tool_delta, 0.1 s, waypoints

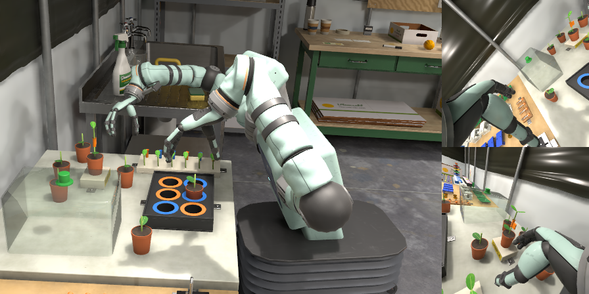R -256 577 1410, 19 89 -42, -82 -9 -56, 64, tips 13 1 105, 18 77 106, 3 78 106. L -29 427 932, 0 100 0, 99 0 12, 81, tips 13 10 103, 18 -89 104, 3 -90 105. Base. Camera 704, 3 40 92, 100 -7 0

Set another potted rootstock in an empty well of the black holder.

R465595492489512526501t500499500i500500500m500500500 L500500500500500500500 B501501500
